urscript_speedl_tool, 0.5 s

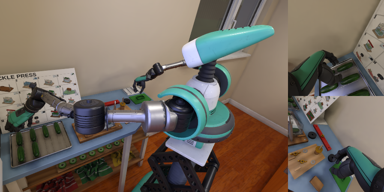R 46 565 981, 0 100 0, -90 0 43, 18, tips 15 30 125, 24 63 125, 6 63 126, -10 40 66, -21 39 60. L -499 611 580, -13 97 19, 79 -1 61, 38, tips 15 -20 124, 23 -73 125, 7 -73 125, -10 -40 66, -21 -39 60. Base. Camera 718, 8 52 85, 99 -15 0

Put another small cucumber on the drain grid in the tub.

speedl(in_tool([0.000, 0.000, 0.000, 0.00, 0.00, 0.00]), a=5) # right
rq_move(208) # right
set_thumb([0.000, 0.000, 0.000]) # right
set_index([0.000, 0.000, 0.000]) # right
set_middle([0.000, 0.000, 0.000]) # right
set_ring([0.000, 0.000, 0.000]) # right
set_little([0.000, 0.000, 0.000]) # right
speedl(in_tool([-0.014, -0.021, 0.074, 0.00, 0.00, 0.00]), a=5) # left
rq_move(155) # left
set_thumb([0.000, 0.000, 0.000]) # left
set_index([0.000, 0.000, 0.000]) # left
set_middle([0.000, 0.000, 0.000]) # left
set_ring([0.000, 0.000, 0.000]) # left
set_little([0.000, 0.000, 0.000]) # left
set_base([0.000, 0.000, 0.000])
